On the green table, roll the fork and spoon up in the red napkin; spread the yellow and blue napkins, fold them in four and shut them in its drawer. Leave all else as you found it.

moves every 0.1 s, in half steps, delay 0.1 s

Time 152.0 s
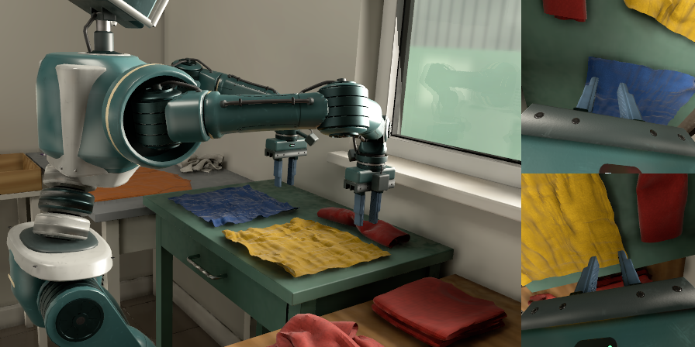C514 R565602545500600500585500552033e535529478 L522600610499600501417500444033e453530629

R522518481500496500500 L537516429
R521516483500496500500 L539518430
R518516484500496500500 L538522432
R516518485500496500500 L537524434e537516434
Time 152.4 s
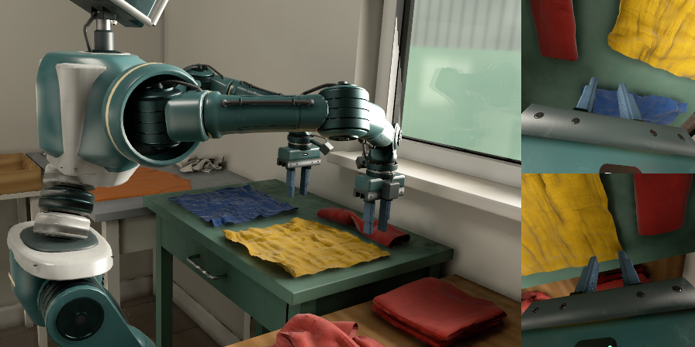C514 R569605541500600500584500554033e535531477 L530604595499600500417500444033e461534617

R513518486500496500500 L534526436
R507510490 L523516460
L509506484
hold
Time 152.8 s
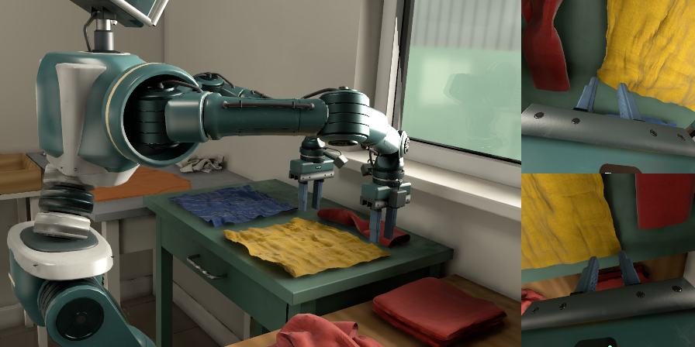C514 R572608539499600500583500556033e535532476 L536608584499600500417500444033e466537608

hold
R501514503 L500514500
R500528504 L500528500
R500534504 L498534499
